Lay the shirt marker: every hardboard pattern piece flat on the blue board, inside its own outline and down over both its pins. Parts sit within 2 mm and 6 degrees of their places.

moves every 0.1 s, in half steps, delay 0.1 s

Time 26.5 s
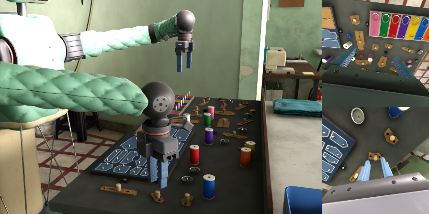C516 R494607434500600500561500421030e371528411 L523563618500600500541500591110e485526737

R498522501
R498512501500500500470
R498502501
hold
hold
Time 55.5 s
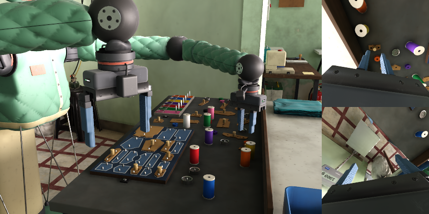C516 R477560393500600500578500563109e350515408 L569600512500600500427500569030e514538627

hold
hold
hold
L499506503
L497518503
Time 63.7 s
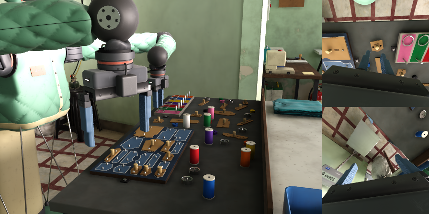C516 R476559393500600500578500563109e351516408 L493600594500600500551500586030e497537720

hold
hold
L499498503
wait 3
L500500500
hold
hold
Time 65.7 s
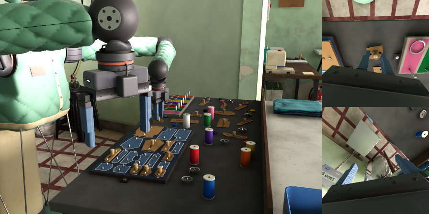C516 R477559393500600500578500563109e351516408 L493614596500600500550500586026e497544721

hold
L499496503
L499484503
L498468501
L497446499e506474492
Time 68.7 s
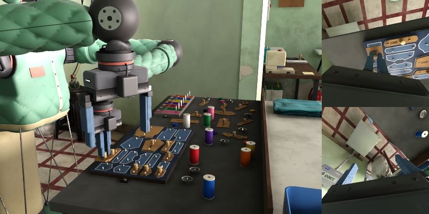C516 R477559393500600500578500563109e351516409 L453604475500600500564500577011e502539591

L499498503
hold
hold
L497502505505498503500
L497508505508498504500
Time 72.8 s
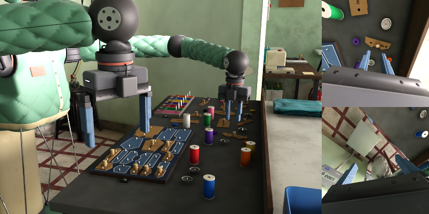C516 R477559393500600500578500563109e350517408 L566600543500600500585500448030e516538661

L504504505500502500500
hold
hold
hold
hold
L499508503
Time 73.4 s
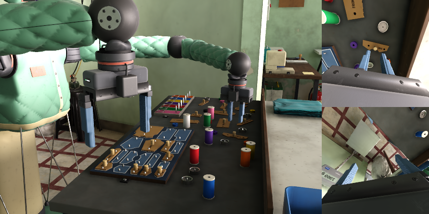C516 R477559393500600500578500563109e350516408 L567601544500600500585500447030e516539661

L497520503
L497534503
L499542503
L499540503
L499534503
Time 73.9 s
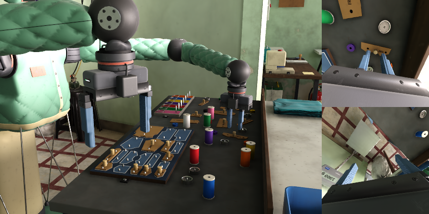C516 R477559393500600500578500563109e350516408 L566609544500600500585500447030e516542661

L499524503e500516481
L499510503499500498470
L499500503
hold
hold
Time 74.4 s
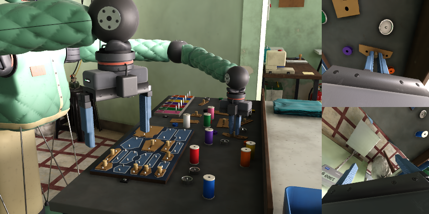C516 R476559393500600500578500563109e350516408 L566614544500600500585500447011e516544661

L499496503
L499486503
L499470503
L496446501
L491430499500496500500
Re522502503 L478424490500488500500e501470478
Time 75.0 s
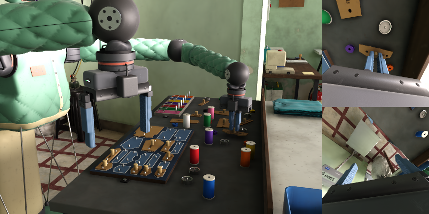C516 R477559393500600500578500563109e350516408 L566608544500600500585500447011e516542661

L460430480500478500500e502472474
L434450465501464502500e501482470
L413470453501452502500e501492464
L395486444500442500500e502498455
L386494441500438500500e502502449
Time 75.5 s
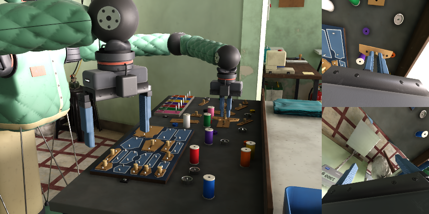C516 R476559393500600500578500563109e350516408 L550594535500600500597500476011e516534657

L381496439498436501500e502508442
L381498440499434503500e500506437
L382496438499434503500
L386500441500434500500
L385496439500436500500
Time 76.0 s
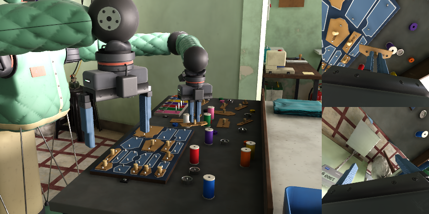C516 R476560393500600500578500563109e350517408 L522594520500600500596500529011e516533647

L382498438500434500500e492502420
L381498439498434501500e489502411
L383502440498434501500e487508410
L388514442498438501500e484516413
L393528445500440500500e483522411
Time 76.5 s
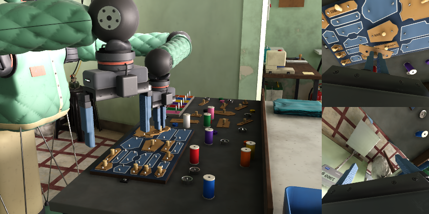C516 R477559393500600500578500563109e351515408 L492594503501600500563499577011e514532628

L413536455501450502500e482528426
L436534466498464501500
L461536484498478501500
L483514493498490501500
L492508501500496500500
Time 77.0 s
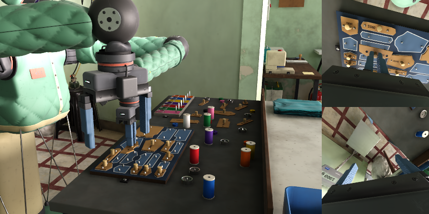C516 R477559393500600500578500563109e351517409 L472603492500600500529500596011e510536612

L497502503
L499498503500500500500
hold
hold
L501502502
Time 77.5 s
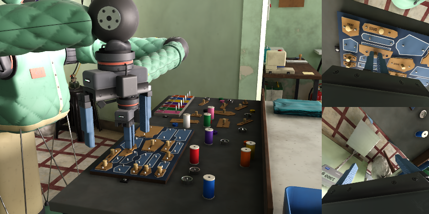C516 R476559393500600500578500563109e351517409 L471604492500600500527500596011e510537611

L501510502
L499516503
L499518503
L499516503
L499514503
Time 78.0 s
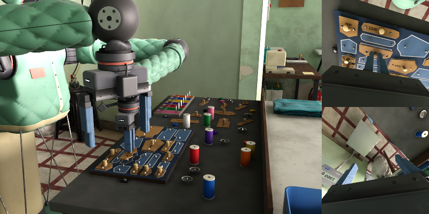C516 R477559393500600500578500563109e351517409 L471608492500600500527500596011e510540611

L499510503
L499508503500500500510
hold
hold
hold
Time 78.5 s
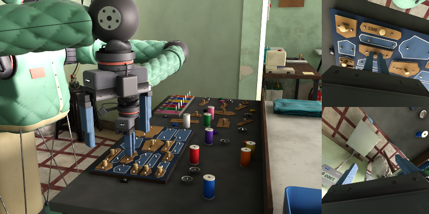C516 R477559393500600500578500563109e351517409 L471611492500600500527500596021e510541611

L501496502
L501486504
L500472506500502500509
L505454515500506500500
L512442530498510501500e506472525
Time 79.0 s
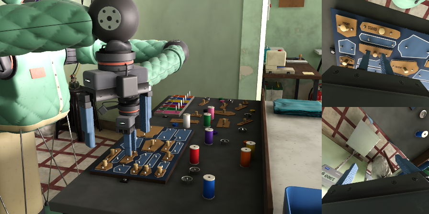C516 R477559393500600500578500563109e351517409 L471608492500600501528499596030e511539613

Re518504503 L525444555498520501500e514474550
L537454578500530500500
L549470597500538500500
L554490611500544500500
L554498613500546500500e513508608
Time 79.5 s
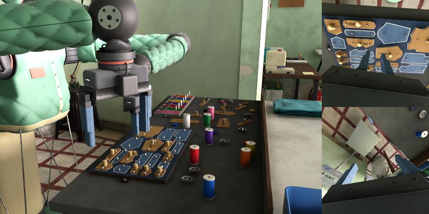C516 R477559393500600500578500563109e351517409 L479597508500600500548500588030e514534629

Re515506501 L557498614502546499500e505502610
L557496614502546499500e502504613
L556500616500546500500e495514613
L555494615500546500500e490508611
L556498616502546499500e486508610
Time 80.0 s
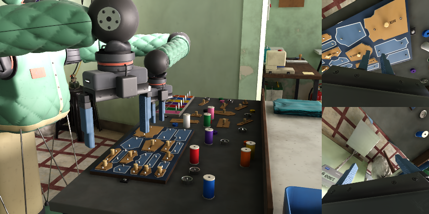C516 R477559393500600500578500563109e351517409 L496597540500600499582500557030e515535669

L557498616502546499500e480506612
L558498618500548500500e474508612
L555498615500546500500e470512607
L555498615500546500500e466506600
L552500607502544499500
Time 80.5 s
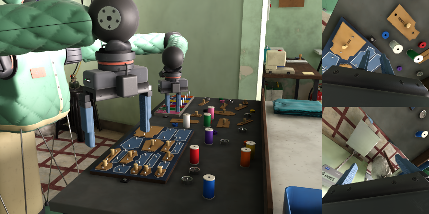C516 R477559393500600500578500563109e351517409 L509597568500600499598500522030e509536695

L551500603502542499500
L540506582500534500500
L529514562500524500500
L516514535502514499500
L508510518502508499500
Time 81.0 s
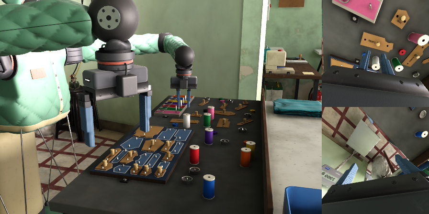C516 R476559393500600500578500563109e351518409 L521599591500600500599500489030e500538716

hold
L499500503
hold
hold
L499508503
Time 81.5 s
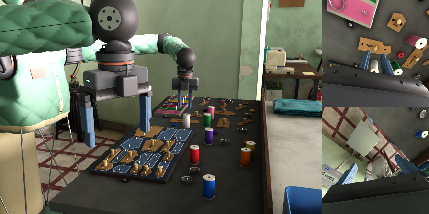C516 R477559393500600500578500563109e351518409 L522601593500600500599500485030e499539717

L499520503e506508492
L499534504e504510494
L499542504
L497544503
L498534501
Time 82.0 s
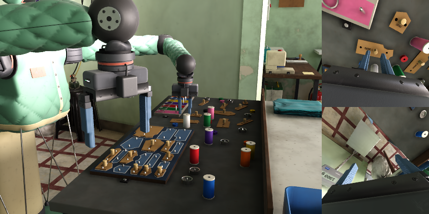C516 R477559393500600500578500563109e351517409 L522610593500600501599500485030e499541717

L499522503
L499512503498500501470
hold
hold
hold
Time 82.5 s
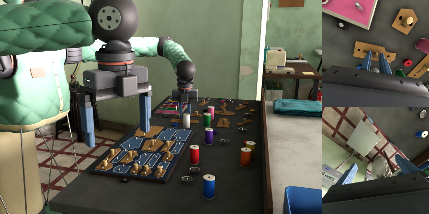C516 R477559393500600500578500563109e351517409 L522614593500600500599500485011e499543717

hold
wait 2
L499486503
L499472503
L498450501499498498500
Re516502503 L497436499500496500500e507476489
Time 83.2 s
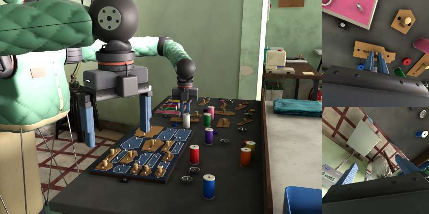C516 R477559393500600500578500563109e351517408 L522611593500600500599500485011e499542717

L494428489500488500500e510470480
L488430477500478500500
L479448456500462500500
L474468441500448500500
L467484427500436500500
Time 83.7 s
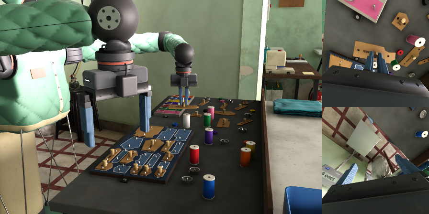C516 R476559393500600500578500563109e351517409 L519594586500600500600500507011e503535710

L463492420500428500500e537492414
L460498418500424500500e535490408
L460498418498424501500
L462500418498426501500
L465506421498428501500
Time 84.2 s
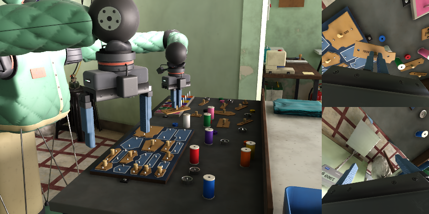C516 R477559393500600500578500563109e351517409 L509593564500600500573500568011e511533688

L468518428500434500500
L470528441500442500500e517510423
L477534457497458499500
L487534473497474499500
L492530490498486501500
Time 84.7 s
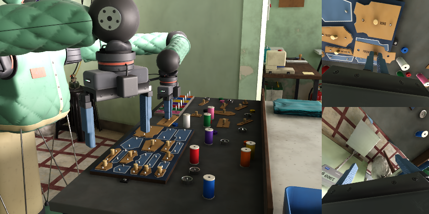C516 R477559393500600500578500563109e351517409 L502600548500600500531500595011e514536673

L497518499
L499508503
hold
hold
hold
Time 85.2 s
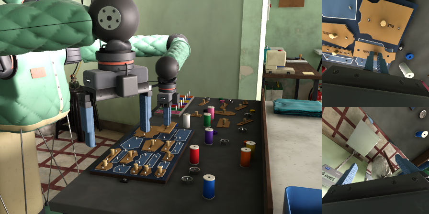C516 R477559393500600500578500563109e351517409 L502604546500600500527500596011e515537672

L499504503
L501510502
L501518502
L499518503
L499518503
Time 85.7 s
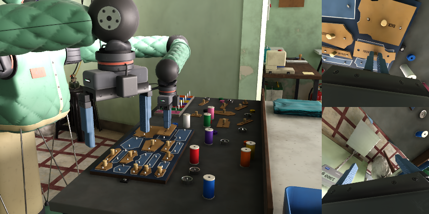C516 R477559393500600500578500563109e351517409 L502607546500600500527500596011e515539672

L499514503
L499510503
L499506503500500500510
hold
hold
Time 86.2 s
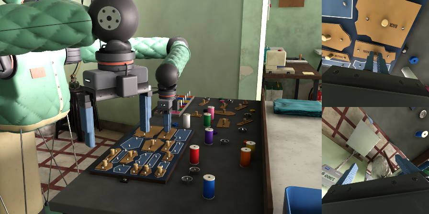C516 R477559393500600500578500563109e351517409 L502611546500600500527500596013e515541672

hold
L499496503
L499484503
L499468504499502498509
L504450513499508498500e499476503
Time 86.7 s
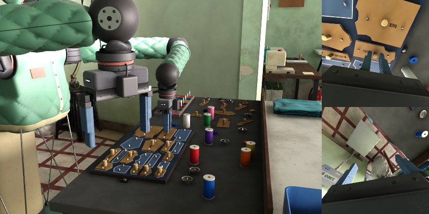C516 R477559393500600500578500563109e351517409 L502609547500600500528500596030e515541672

L511440528500516500500
L526446553500532500500
L538460576500550500500
L550478599500564500500e478496585
L554490613500572500500e471500596
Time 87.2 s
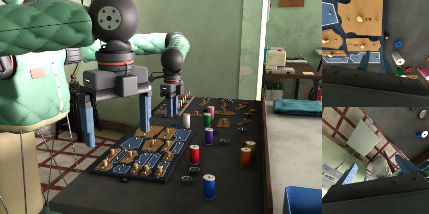C516 R477559393500600500578500563109e351517409 L508597559500600500554500584030e512535683

L559496620500578500500e466510600
L559498621502580499500e461510599
L559498621502580499500e459506592
L559500621502580499500
L560496617500578500500
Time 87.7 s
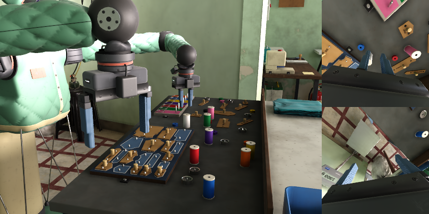C516 R476559393500600500578500563109e351518409 L524597590500600500596500528030e501536712

L554502611500574500500
L545508592500562500500e466508551
L533514567502546499500
L520514542502528499500
L509512520500514500500
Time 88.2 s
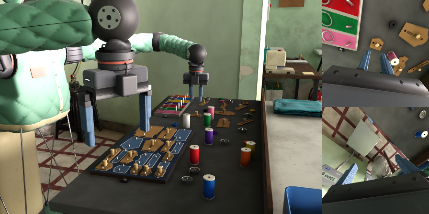C516 R477559393500600500578500563109e351517409 L536599614500600500596500473030e490537731

L502506506
L499500503
hold
hold
hold
hold
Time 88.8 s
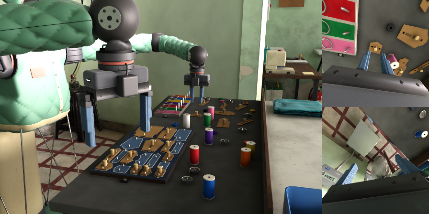C516 R477559393500600500578500563109e351517409 L537601616500600500595500470030e489538733

L497498499
hold
hold
L498496501
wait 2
L499508503
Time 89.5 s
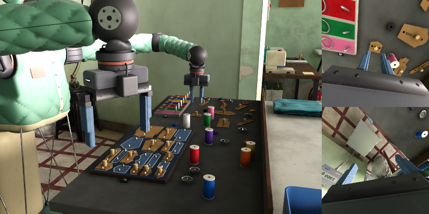C516 R477559393500600500578500563109e351517409 L537601615500600500595500470030e489538733

L499520503
L498534501
L498542501
L499542503
L499534503
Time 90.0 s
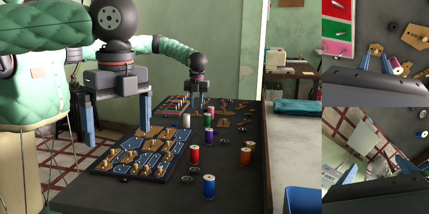C516 R477559393500600500578500563109e351517409 L537609615500600500595500470030e489541732

L498522501e510506486
L498512501499500498470e510498486
L500502500e508502487
L499500503500500500500
hold
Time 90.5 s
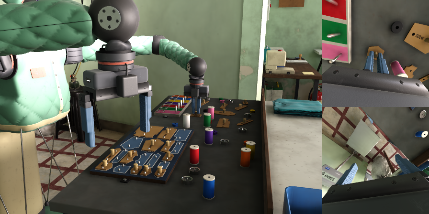C516 R477559393500600500578500563109e351517409 L537614615500600500595500470011e489542732

L499496503
L498484501
L498470501
L497450499
L496434495500498500500
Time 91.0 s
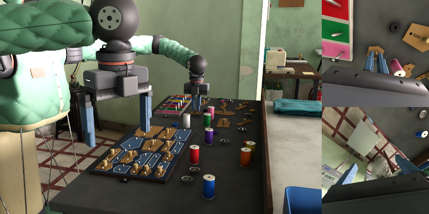C516 R477559393500600500578500563109e351517409 L537608615500600500595500470011e489541732

L489426480500494500500
L480432465500488500500e523476467
L467448439500480500500e534478451
L458468417500472500500e546484428
L448484395500466500500e554490410
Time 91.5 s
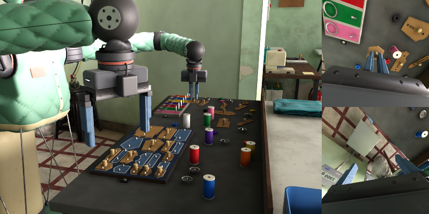C516 R477559393500600500578500563109e351517409 L531594603500600500599500484011e495535724

L441494387500462500500e557500399
L441496387500462500500e554498396
L439498385498462501500e551494386
L441498387498462501500
L441496387498462501500
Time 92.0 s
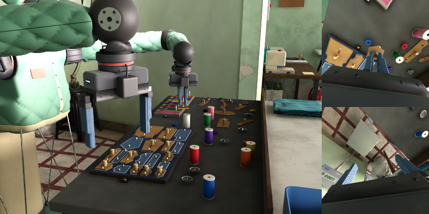C516 R477560393500600500578500563109e351517409 L517593575500600500599500515011e505533704

L441498387500462500500
L442498389500462500500e532498374
L441498385498462501500e526498369
L441496387497462499500e519498374
L441498387497462499500e513504367
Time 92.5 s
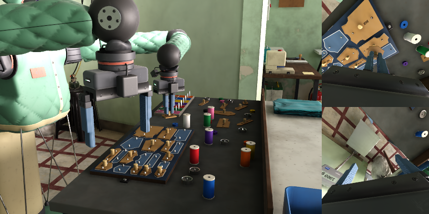C516 R477559393500600500578500563109e351517409 L502593544500600500588500548011e514531673

L444496388500462500500e507502369
L442496389498462501500e500502367
L441498385498460501500e494502367
L441498385498462501500
L441498387500462500500
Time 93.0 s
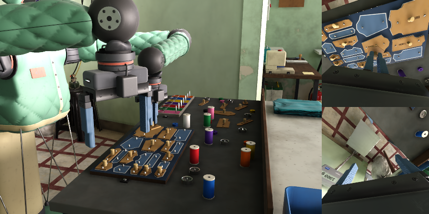C516 R477559393500600500578500563109e351517409 L487593513500600500565500576011e515530639

L442500389499462498500
L441502385497462499500e467506370
L445514392497464499500
L451526403498466501500
L458536419498472501500
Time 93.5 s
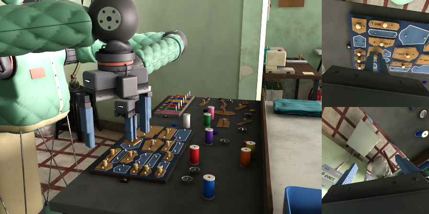C516 R476559393500600500578500563109e351517409 L470597480500600501533499594011e506532601

L470536442497480499500e469526426
L483528468499488498500e480522454
L491518486e487522473
L497508497498498501500e495516485
hold
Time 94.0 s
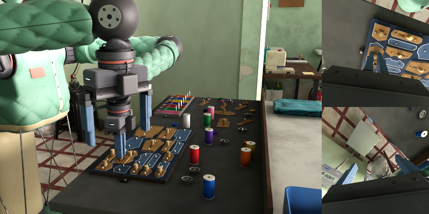C516 R477559393500600500578500563109e351516409 L466604471500600500523500597011e502535592

hold
hold
hold
hold
L499496504
L500494506
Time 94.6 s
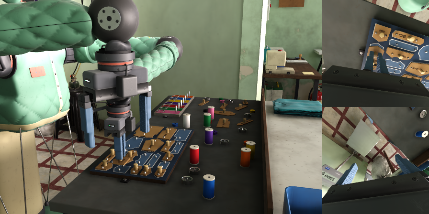C516 R477559393500600500578500563109e351516409 L466604471500600500523500597011e502535592

hold
hold
hold
L499504503
L499512503
L499518503
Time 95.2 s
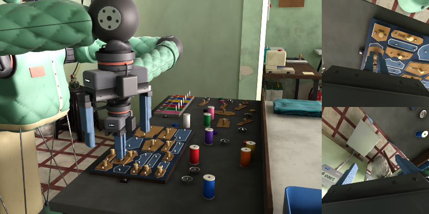C516 R477559393500600500578500563109e351516409 L466605471500600500523500597011e503536592

L499518503
L499516503
L499514503
L499510503
L499506503500500500510
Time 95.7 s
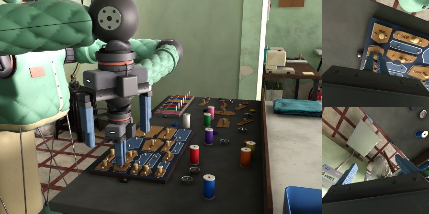C516 R477559393500600500578500563109e351516409 L466610471500600500523500597011e503539592

hold
hold
hold
L501494502
L501484502
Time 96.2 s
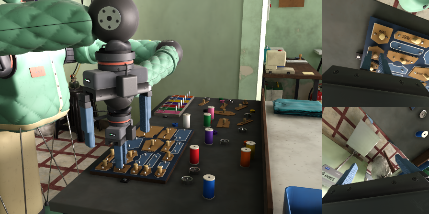C516 R477559393500600500578500563109e351516409 L466611471500600500523500597021e503539592

L502470506500500500509
L511452515
L527440529e509472522
L548444549
L566458566500502500500
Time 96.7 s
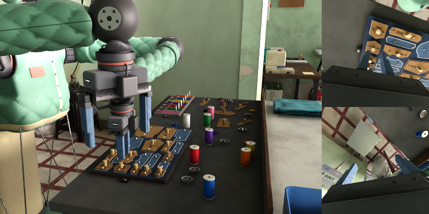C516 R477559393500600500578500563109e351516409 L469602474500600500523500597030e504534596

L585476584500504500500
L595490591500504500500e530504589
L594498593e525502589
L599498596500502500500e523506594
L597498594500504500500e518508593
